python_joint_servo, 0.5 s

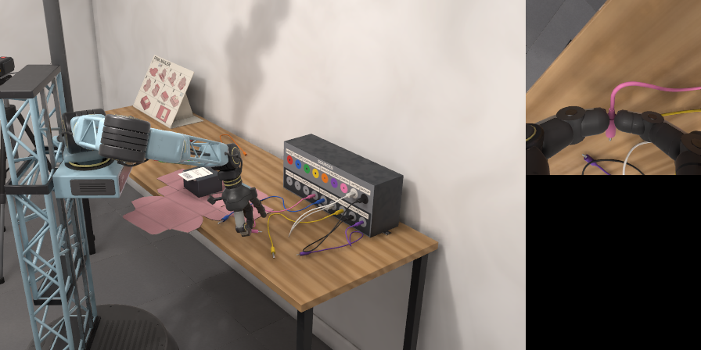R joints 68 72 71 133 -106 58 -8, 586 -83 52, 28 -1 -96, 19 98 5, 4, tips 0 -16 158, 30 108 170, 0 11 161, -30 101 173. Torso joints 537. Base. Camera 611 -1929 1112, 1 91 -42, 100 -1 0
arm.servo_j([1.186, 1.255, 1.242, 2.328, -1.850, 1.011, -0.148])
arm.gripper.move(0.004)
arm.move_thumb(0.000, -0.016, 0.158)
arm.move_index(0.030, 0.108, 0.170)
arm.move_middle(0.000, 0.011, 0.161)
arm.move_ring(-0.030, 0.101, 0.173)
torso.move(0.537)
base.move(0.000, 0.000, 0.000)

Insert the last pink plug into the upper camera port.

arm.servo_j([1.186, 1.243, 1.251, 2.321, -1.826, 1.001, -0.186])
arm.gripper.move(0.001)
arm.move_thumb(0.000, -0.005, 0.152)
arm.move_index(0.030, 0.096, 0.176)
arm.move_middle(0.000, -0.006, 0.149)
arm.move_ring(-0.030, 0.096, 0.176)
base.move(0.000, 0.000, 0.001)
